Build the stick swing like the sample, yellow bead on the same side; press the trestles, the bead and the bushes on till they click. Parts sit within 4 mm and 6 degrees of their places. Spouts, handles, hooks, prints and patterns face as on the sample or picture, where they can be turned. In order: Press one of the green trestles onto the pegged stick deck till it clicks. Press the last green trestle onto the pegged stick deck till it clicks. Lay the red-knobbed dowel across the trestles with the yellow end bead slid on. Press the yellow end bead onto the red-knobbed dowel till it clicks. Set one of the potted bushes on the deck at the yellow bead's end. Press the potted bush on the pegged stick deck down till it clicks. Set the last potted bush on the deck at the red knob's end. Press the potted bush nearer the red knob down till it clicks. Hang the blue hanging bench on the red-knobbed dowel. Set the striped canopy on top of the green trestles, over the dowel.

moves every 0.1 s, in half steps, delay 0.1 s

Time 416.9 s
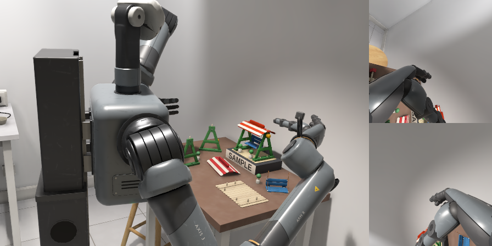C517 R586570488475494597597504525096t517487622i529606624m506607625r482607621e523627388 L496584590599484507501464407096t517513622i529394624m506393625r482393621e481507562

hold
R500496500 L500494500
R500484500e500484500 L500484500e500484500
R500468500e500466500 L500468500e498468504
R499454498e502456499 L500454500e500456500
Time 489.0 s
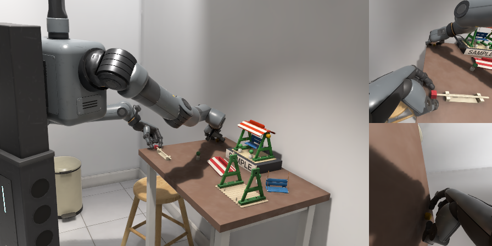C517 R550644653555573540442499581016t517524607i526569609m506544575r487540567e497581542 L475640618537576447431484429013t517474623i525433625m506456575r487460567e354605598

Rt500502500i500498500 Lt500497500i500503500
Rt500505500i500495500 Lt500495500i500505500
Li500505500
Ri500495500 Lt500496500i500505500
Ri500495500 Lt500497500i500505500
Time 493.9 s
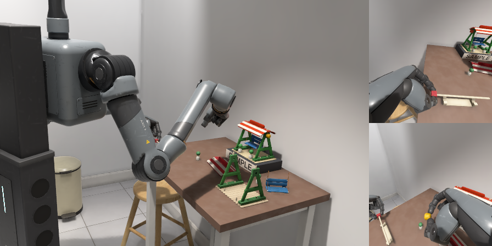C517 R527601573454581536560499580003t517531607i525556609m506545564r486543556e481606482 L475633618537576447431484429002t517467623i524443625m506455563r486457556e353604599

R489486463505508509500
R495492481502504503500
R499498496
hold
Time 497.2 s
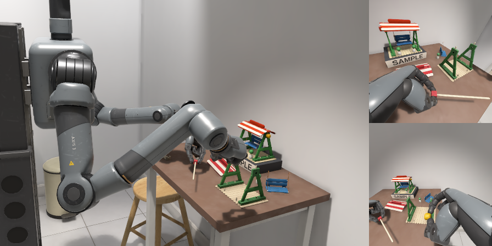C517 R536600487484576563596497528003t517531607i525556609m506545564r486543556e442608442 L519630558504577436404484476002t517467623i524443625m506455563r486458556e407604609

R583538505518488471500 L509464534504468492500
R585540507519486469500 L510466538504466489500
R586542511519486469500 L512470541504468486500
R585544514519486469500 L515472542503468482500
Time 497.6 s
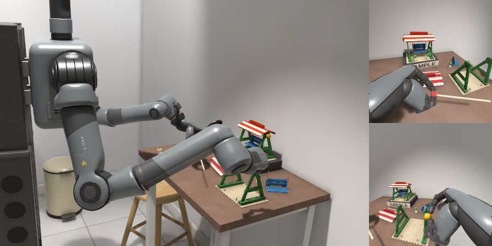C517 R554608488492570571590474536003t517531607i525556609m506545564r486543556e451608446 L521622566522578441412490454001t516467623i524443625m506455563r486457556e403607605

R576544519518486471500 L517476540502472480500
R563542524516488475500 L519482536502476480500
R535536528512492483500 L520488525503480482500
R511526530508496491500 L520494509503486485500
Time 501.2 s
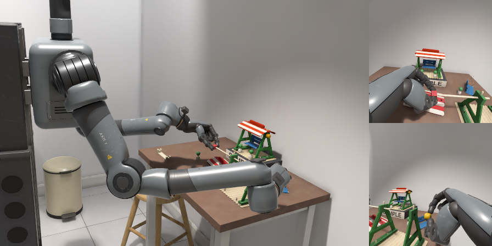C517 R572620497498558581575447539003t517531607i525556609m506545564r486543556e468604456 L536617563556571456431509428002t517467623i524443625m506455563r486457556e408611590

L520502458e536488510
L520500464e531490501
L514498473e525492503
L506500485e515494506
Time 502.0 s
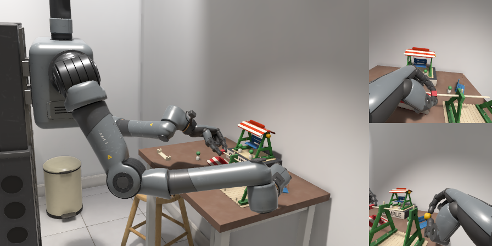C517 R572620497498558581575447539003t517531607i525556609m506545564r486543556e468604456 L541617552555571456431509428002t518467623i524443625m506455563r486457556e418608593

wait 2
L504500492
L509500483500504500500
L514498479e521492501
L515498478503504500500t502487496e526488507
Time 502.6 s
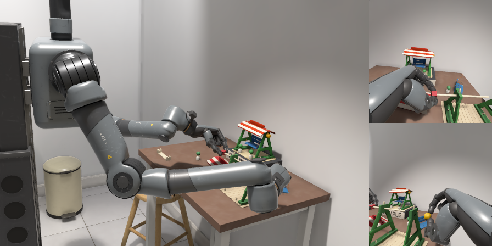C517 R572620497498558581575447539003t517531607i525556609m506545564r486543556e468604456 L542617550555571455431509429002t518467623i524443625m506455563r486457556e419608592

L514500479503504500500e525488508
L510500484501504502500e522488508
L505500491e512492506
hold
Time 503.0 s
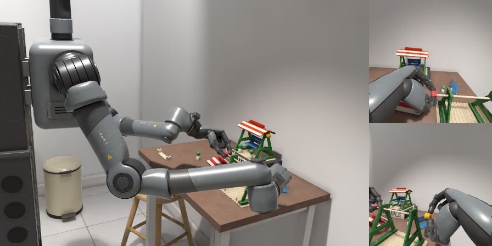C517 R572620497498558581575447539003t517531607i525556609m506545564r486543556e468604456 L545617546553572455429510431001t517467623i524443625m506455563r486457556e424605593

hold
hold
hold
L502498499e505496503
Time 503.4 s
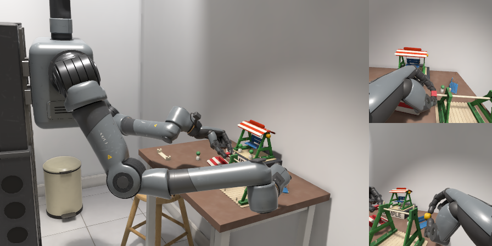C517 R572620497498558581575447539003t517531607i525556609m506545564r486543556e468604456 L545617545553572455428509431001t517467623i524443625m506455563r486457556e425605593

L502498496500498500500e509494505
Le507496505
hold
hold
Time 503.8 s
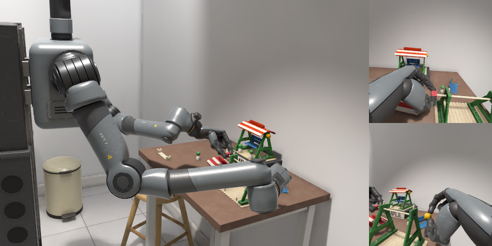C517 R572620497498558581575447539003t517531607i525556609m506545564r486543556e468604456 L546617545553572455429509430001t517467623i524443625m506455563r486457556e426604594

hold
hold
R495502509500502500500 L502498496
R488502517501506502500 L505498493
R486502521504506502500 L504498492
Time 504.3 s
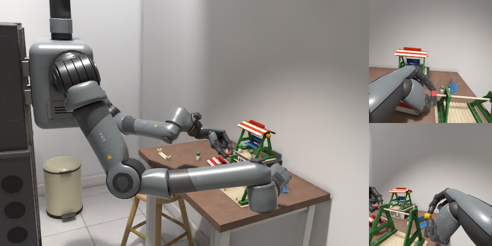C517 R571620498499558581575447539003t517531607i525556609m506545564r486543556e467604456 L546617544553572455429509430001t517467623i524443625m506455563r486457556e426604594

R486500521503506500500 L504500492
R493500513 L504500492e508494501
L502500493e512492508
R500498500501500502500 L502500496
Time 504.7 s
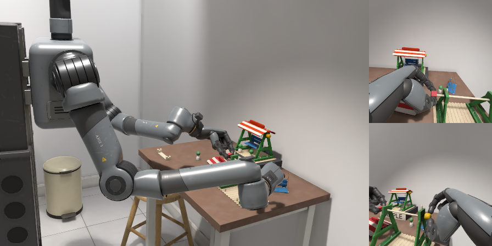C517 R569621502502557582577447535003t517531607i525556609m506545564r486543556e462607458 L547617542553572455429509430001t517467623i524443625m506455563r486457556e428603593

hold
hold
hold
R500500500
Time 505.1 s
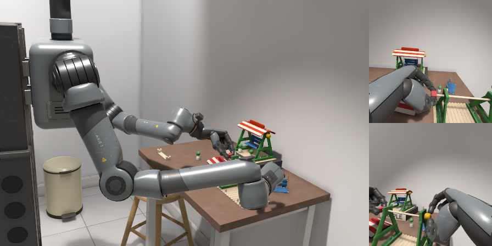C517 R569620502501557582578448535003t517531607i525556609m506545564r486543556e462607458 L547617542553572455429509430001t517467623i524443625m506455563r486457556e429603594

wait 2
L497502505
L495502509
L496502508
hold
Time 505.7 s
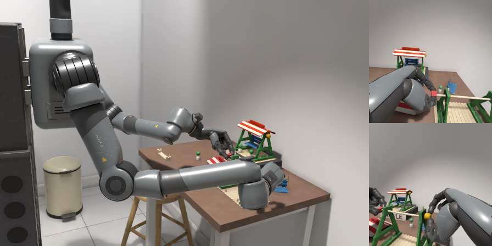C517 R569620502501557582578448535003t517531607i525556609m506545564r486543556e462607458 L547617543553572455429509430001t517467623i524443625m506455563r486457556e428603595

Lt504487496
hold
hold
L498500501499500498500
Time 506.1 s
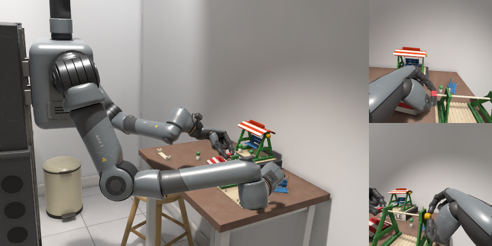C517 R569620502501557582578448535003t517531607i525556609m506545564r486543556e462607458 L546617543553572455429509430001t517467623i524443625m506455563r486457556e428603595

L498500501496498498500
hold
hold
hold
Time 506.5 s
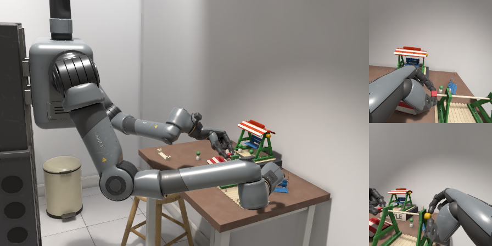C517 R569620502501557582578448535003t517531607i525556609m506545564r486543556e462607458 L546617543554570454430509430001t517467623i524443625m506455563r486457556e427603595

hold
hold
L499498498500502500500
L500498497503504500500
hold
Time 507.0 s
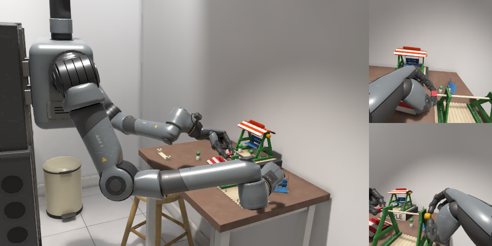C517 R569620502501557582578448535003t517531607i525556609m506545564r486543556e462607458 L546617543554571454429509430001t517467623i524443625m506455563r486457556e427603595

L500500500500500500500
hold
hold
L500500500
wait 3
R502500493 L502500496
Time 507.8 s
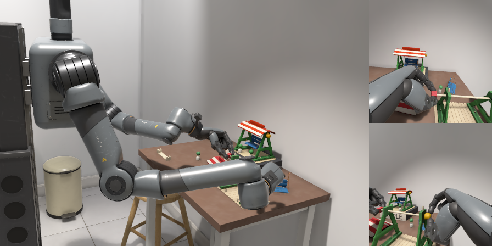C517 R569620502501557582578448535003t517531607i525556609m506545564r486543556e462607458 L546617543554571454428509431001t517467623i524443625m506455563r486457556e427603595

R504500489 L502500493
R504500492 L503500490
L504498492
L504498492
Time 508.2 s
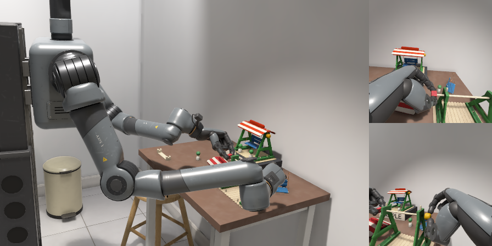C517 R570621500501557582578448535003t517531607i525556609m506545564r486543556e463607457 L547617541553571454428509431001t517467623i524443625m506455563r486457556e428603594

L503500495
L502500496
hold
hold
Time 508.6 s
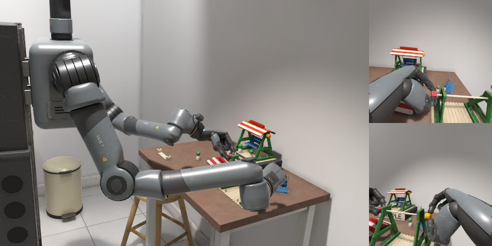C517 R570621500501557582578448535003t517531607i525556609m506545564r486543556e463607457 L548617540554571454428509431001t517467623i524443625m506455563r486457556e429603593

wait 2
R498500504
R496500508 L500500500
R496500511 L502500499e507492509
R496498508 L502500496e513488513
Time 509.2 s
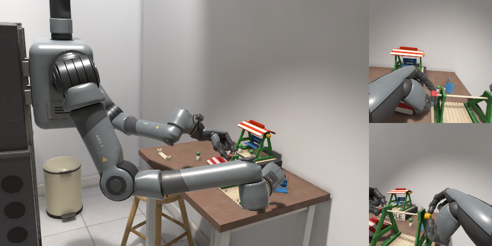C517 R569621501501557582578448535003t517531607i525556609m506545564r486543556e463607458 L548617540554571454428509431001t517467623i524443625m506455563r486457556e429603593

L502500496e512490511
R500500500 L503500495e510492510
L502500496e508494507
hold
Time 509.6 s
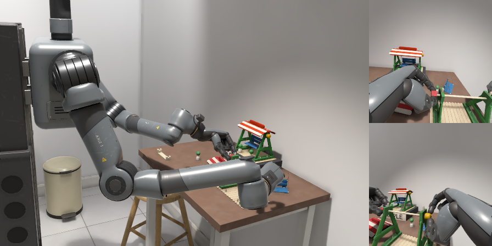C517 R569621502501557582578448535003t517531607i525556609m506545564r486543556e462607458 L548617539554571454428509431001t517467623i524443625m506455563r486457556e431601595

hold
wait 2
L500500497
L502500493
Rt503508497i499492495 L504498492
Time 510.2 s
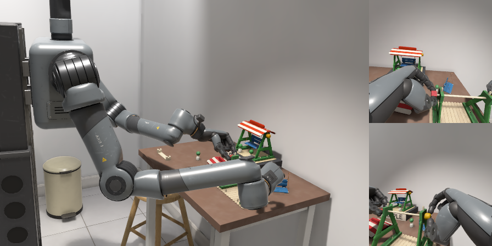C517 R569620502501557582578448535003t517531607i525556609m506545564r486543556e462607458 L548617539553571454428509431001t517467623i524443625m506455563r486457556e432601595

L503498495
L500500497
hold
hold
hold
